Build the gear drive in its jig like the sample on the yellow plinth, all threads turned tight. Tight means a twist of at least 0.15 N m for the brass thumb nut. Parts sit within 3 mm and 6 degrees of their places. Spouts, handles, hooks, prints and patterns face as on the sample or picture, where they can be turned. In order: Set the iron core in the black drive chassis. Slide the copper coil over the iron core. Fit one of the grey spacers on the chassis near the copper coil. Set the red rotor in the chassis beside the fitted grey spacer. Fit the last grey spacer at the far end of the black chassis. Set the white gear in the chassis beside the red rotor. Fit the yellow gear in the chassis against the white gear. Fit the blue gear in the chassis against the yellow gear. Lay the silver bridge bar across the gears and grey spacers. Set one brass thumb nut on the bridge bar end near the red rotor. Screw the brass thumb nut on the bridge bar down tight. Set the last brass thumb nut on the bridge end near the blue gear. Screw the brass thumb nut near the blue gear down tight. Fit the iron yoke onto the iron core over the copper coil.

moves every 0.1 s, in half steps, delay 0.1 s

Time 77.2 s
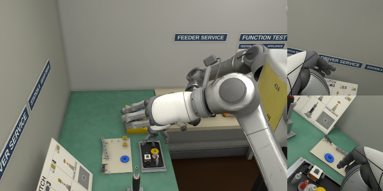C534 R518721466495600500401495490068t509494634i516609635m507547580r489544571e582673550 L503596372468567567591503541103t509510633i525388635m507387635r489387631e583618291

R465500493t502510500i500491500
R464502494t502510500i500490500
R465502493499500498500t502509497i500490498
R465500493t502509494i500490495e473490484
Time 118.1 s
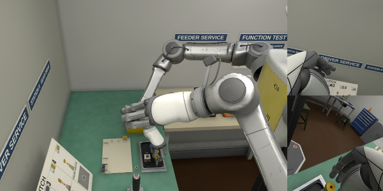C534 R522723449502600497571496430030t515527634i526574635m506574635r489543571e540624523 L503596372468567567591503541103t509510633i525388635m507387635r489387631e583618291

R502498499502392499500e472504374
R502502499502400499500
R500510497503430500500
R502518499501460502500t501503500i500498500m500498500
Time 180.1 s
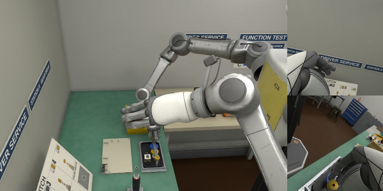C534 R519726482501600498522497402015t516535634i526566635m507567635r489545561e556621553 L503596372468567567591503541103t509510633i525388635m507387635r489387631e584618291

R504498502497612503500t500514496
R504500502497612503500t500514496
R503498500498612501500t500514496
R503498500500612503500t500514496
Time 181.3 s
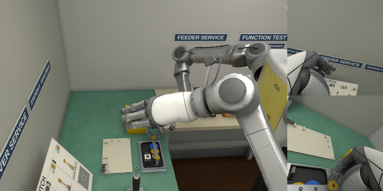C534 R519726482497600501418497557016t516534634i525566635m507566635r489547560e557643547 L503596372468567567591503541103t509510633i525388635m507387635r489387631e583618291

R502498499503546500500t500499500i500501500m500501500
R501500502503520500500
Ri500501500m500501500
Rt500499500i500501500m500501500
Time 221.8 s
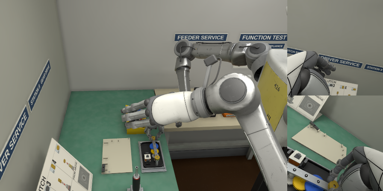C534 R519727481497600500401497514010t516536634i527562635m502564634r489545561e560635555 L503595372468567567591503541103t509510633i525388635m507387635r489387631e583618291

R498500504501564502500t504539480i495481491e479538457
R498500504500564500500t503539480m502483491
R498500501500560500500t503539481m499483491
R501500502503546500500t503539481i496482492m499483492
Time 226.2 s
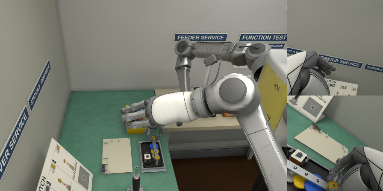C534 R519726482496600500400496501012t516535634i528562634m506565635r489544564e562633557 L503596372468567567591503541103t509510633i525388635m507387635r489387631e584618291

R500500503500550500500t504540480i495481492r500501497
R500502503500566500500t504540479i496481491r500501498e479542457
R500502503500574500500t504540479
R500500503502572499500t504540479r499501499e480544449
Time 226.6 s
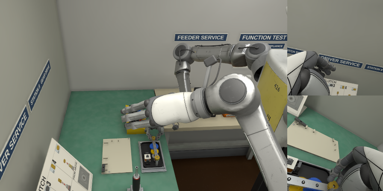C534 R519726481496600500407496537012t516535634i526562635m506566635r489546561e558641550 L503596372468567567591503541103t509510633i525388635m507387635r489387631e583618291

R501500504503552500500t504540479i497482492
R504500505503532500500t504541479
Rt504541479
R502500506500506500500t502531487i496487495m500483492
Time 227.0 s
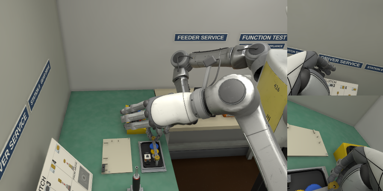C534 R519727481497600502424496565012t516535633i527561634m506566635r488546560e557646545 L503596372468567567591503541103t509510633i525388635m507387635r489387631e583618291

Rt500511497i498496499m500494498
Rt500499500i499500500m499500500
Ri499501500m499500500
Rm499500500
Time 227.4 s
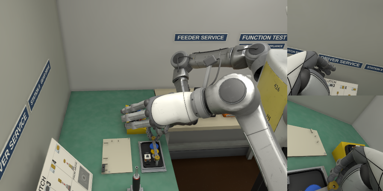C534 R519726481497600502425496566016t516533634i527562635m506567635r488546560e557646545 L503596372468567567591503541103t509510633i525388635m507387635r489387631e583618291

R503500503t500501499i499500499m500501499
Rt500499499i500502499m500503499
Rt499495500i500508500m500507500r500499503
Rt499494500i500510500r501499506
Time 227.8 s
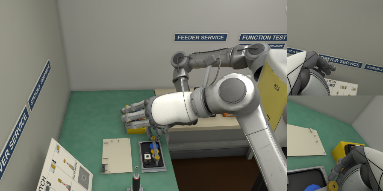C534 R519727482497600502425496566022t515530633i527567634m506570635r488546561e557646545 L503596372468567567591503541103t509510633i525388635m507387635r489387631e584618291

Rt499496501i499508501m501504501r500499507
Ri499503500m501501500r500499506
Rt500501501i499500501r500499505
Rt500501500r501499504
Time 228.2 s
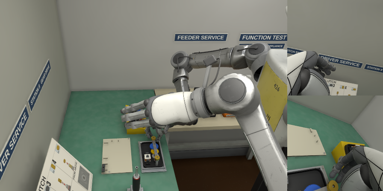C534 R519727482497600502425496566032t515526634i526574635m507574635r489545568e557646545 L503596372468567567591503541103t509510633i525388635m507387635r489387631e584618291

hold
hold
R503496500500484500500
R503494500500464500500e502472521
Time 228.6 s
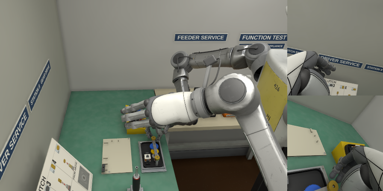C534 R519727482497600502424496565030t515527634i526574636m507574635r490544571e557645545 L503596372468567567591503541103t509510633i525388635m507387635r489387631e584618291

R503496503500442500500
R503498503500430500500e515454545
R505500503498444501500
R505500503498466501500t500501500i500497500m500499500
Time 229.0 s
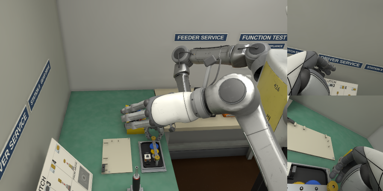C534 R519726482496600502404496526030t515527634i526574636m507574635r490544571e559637553 L503596372468567567591503541103t509510633i525388635m507387635r489387631e584618291

R501500502t501505500i500493500m500495500
R498498501499496498500t501508500i500490499m500492500
Rt502510500i500493499m500490500
Rt501509500i500494500m500495500
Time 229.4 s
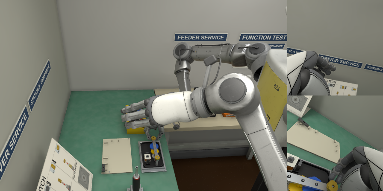C534 R519726482497600501402497520019t515532634i526566635m507568635r490544571e560636554 L503596372468567567591503541103t509510633i525388635m507387635r489387631e583618291

Rt500501500i500499500m500500499
Rt502517494i498492497m499493496r500500498
Rt504532486i497484493m499485492r500500497
Rt506543478i496478490m499480490
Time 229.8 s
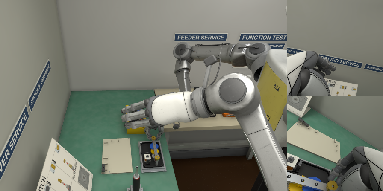C534 R519726482497600501402497520014t516534634i526565635m506566635r490544570e560636554 L503596372468567567591503541103t509510633i525388635m507387635r489387631e583618291

Rt505541479r500500497
Rt505541479i495478491m499480490r500500497
Rt505541479r500500497
Rt505541479r500500497
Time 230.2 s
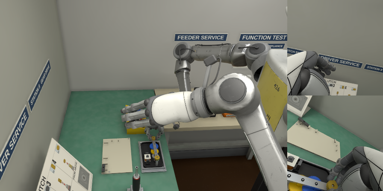C534 R519726482497600501402497520013t516535634i529563635m509565634r490544566e560636554 L503596373468567567591503541103t509510633i525388635m507387635r489387631e583618291

R502498499500510503500t506542478r500500497
R502500499500522503500t506541479i493480491r500501497e490512482
R502500499500534500500t505540480i493481491m496481491r499501497
R500500497500546500500t506539481
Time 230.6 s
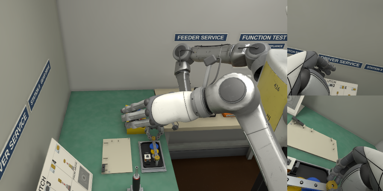C534 R519726482496600501407496537014t516534634i526564635m510566635r489545562e559638552 L503596372468567567591503541103t509510633i525388635m507387635r489387631e584618291

R500502500500552500500t506539481r500501498e485532463
R501502502500552500500t506540480i496481492r500502499
R503500503502538499500t506538482i497484493
R504500505502522499500t507542478i497483492m495477488
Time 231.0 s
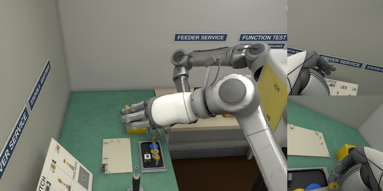C534 R518727481497600502423497563013t516534634i525561634m510567635r489547560e557645545 L503596372468567567591503541103t509510633i525388635m507387635r489387631e584618291

R505500506500510500500t507543478
R505500506t505533486i498488495m495481491
Rt501512497i499496499m497493498
Rt500499500i499501500m499500500
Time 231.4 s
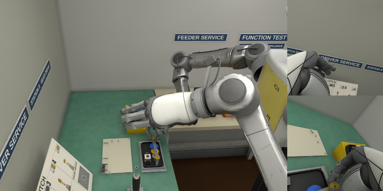C534 R519726481497600502424497565015t516533634i526561634m509568636r489547560e557645544 L503596372468567567591503541103t509510633i525388635m507387635r489387631e584618291

Ri499501500m501500500
Rt500500499i499501500m501500500
Rt500500499i499500500m501501500
Rt500499500i499502500m501503500
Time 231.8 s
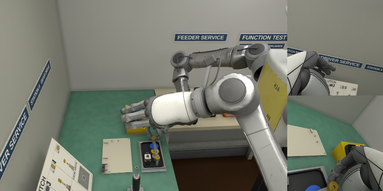C534 R519727482497600502425497566019t515531634i526564635m511569636r489547560e557645545 L503596372468567567591503541103t509510633i525388635m507387635r489387631e584618291

Rt499495500i500507500m499507500r500499503
Rt499494500i500511500m498506500r500497506
Rt499496500m497503500r500497507
Rt500499500i500504501r500498507
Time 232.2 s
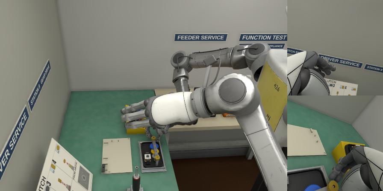C534 R519727482497600502425497566033t514526634i525574635m509575636r489544566e557645545 L503596372468567567591503541103t509510633i525388635m507387635r489387631e584618291

Rt500501500
Rt500502500i500499500m499499499r500500503
hold
Rm499500500
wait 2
R503496500500486500500
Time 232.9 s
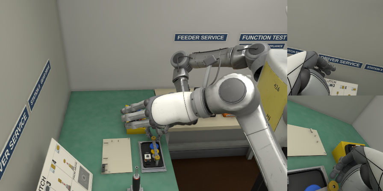C534 R519727482497600502425497566031t515527634i525574635m507575635r489543571e557645545 L503596372468567567591503541103t509510633i525388635m507387635r489387631e584618291

R504494502500470500500
R505496503500450500500e507466530
R504498502500440500500
R504500502500452500500
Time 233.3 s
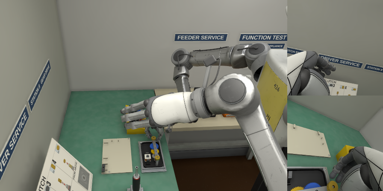C534 R519726482497600502410496544031t515527634i525574635m507575635r489543571e558640550 L503596372468567567591503541103t509510633i525388635m507387635r489387631e584618291

R503500503498470501500t500502500i500499500m500498500
Rt501505500i500495500m500494500
Rt501508500i500492500m500491500
Rt502510500i500490500m500490500
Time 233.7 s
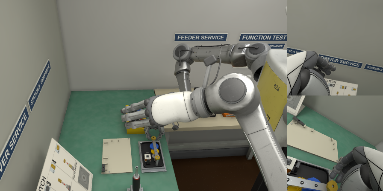C534 R519726482496600501404496526024t515530634i525571635m507571636r489543571e560638553 L503596372468567567591503541103t509510633i525388635m507387635r489387631e584618291

R501500502500500500500t500501500i500495500m500494500
Rt500502499i500500499m500498499
R501500502t502518494i499493497m500492495r500500499
Rt504535486i498486495m499485492r500500497
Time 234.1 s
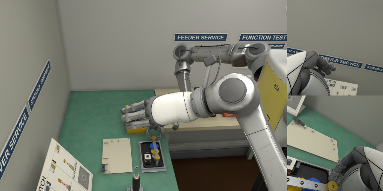C534 R519726482496600501404496526018t515532635i526566635m507566636r489543571e560638553 L503596372468567567591503541103t509510633i525388635m507387635r489387631e583618291

Rt506544478i497480492m499479489
Rt506542479r500500497
Rt505542479i495480492m497478489r500500497
Rt506542479r500500497
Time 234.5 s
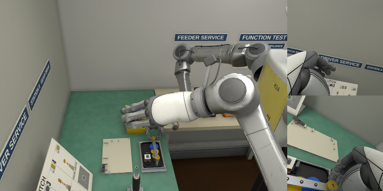C534 R519726482496600501404496526014t516535634i527565635m512566635r489543567e560638553 L503596373468567567591503541103t509510633i525388635m507387635r489387631e583618291

R502498499500502500500t506542478r500501497
R503498500500514500500t506543478r500501497e491504486
R503500500500530500500t506543478r500501497
R502500499500548500500t506542478i497479491r500501497
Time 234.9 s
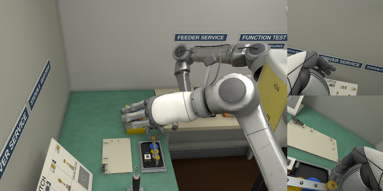C534 R519726482497600501407496536015t516534634i525566635m511566635r489545563e559639551 L503596372468567567591503541103t509510633i525388635m507387635r489387631e584618291

R500500500500560500500t507543478e485538458
R502500499500550500500t507543478r500501498
R500500497501532502500t507543478r500501499
Rt507542479i496481492
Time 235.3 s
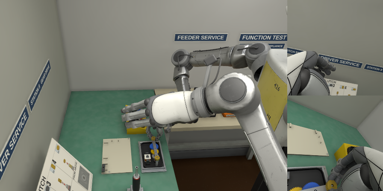C534 R519727482497600502422497563014t516535634i527565635m511565635r489546560e557645545 L503596372468567567591503541103t509510633i525388635m507387635r489387631e584618291

Rt505533486i497486494m495482491
R501500502500502500500t502512497i499495499m498494498
Rt500499500i499501500m501500500
Rm501501500
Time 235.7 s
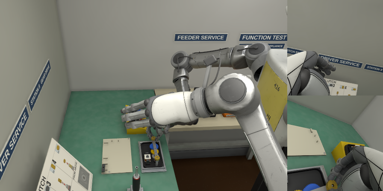C534 R519727482497600502425496566015t516534634i527565635m510566636r489546560e557646545 L503596372468567567591503541103t509510633i525388635m507387635r489387631e584618291

Ri499501500m501500500
Rt500500499i500501500m500501500
Rt500498500i500503500m501503500
Rt499495499i500508500m500507499r500498503
Rt499494500i499509500m498508499r500499506
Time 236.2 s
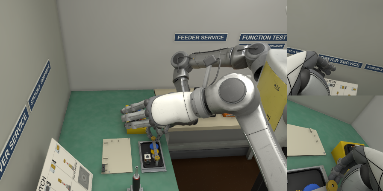C534 R519727482497600502425496566022t515531634i527568635m511569636r489546560e557646544 L503596372468567567591503541103t509510633i525388635m507387635r489387631e584618291

Rt499496500i499505500m497505500r500499506
Rt500499500i499501500m497501500r500499506
Rt500501500i500499500m498499500r500499505
Rr500499504
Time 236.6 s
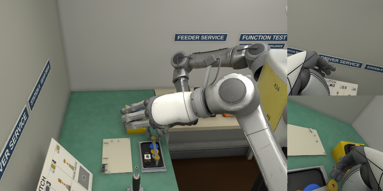C534 R519727482497600502425496566032t515526634i526575635m508575635r489544568e557646544 L503596372468567567591503541103t509510633i525388635m507387635r489387631e584618291

hold
Rm499500500
R501498502500496500500
R500496500500480500500
